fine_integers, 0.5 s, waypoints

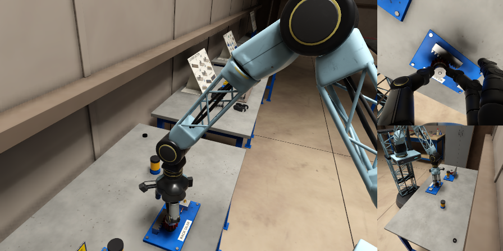R 648 102 77, 1 0 -100, 85 -52 0, 22, tips 0 -25 175, 30 96 176, 0 21 178, -30 95 176. Base. Camera 188 527 773, 60 -63 -49, -70 -71 6
64805,10184,7726,27376,15398,127,2238,0,-2454,17520,3034,9583,17562,0,2114,17786,-3034,9525,17583,0,0,0

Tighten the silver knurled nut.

64691,10115,7807,31403,709,54,738,0,-204,16576,3034,9533,17585,0,-1364,16118,-3034,9470,17608,-2,3,0
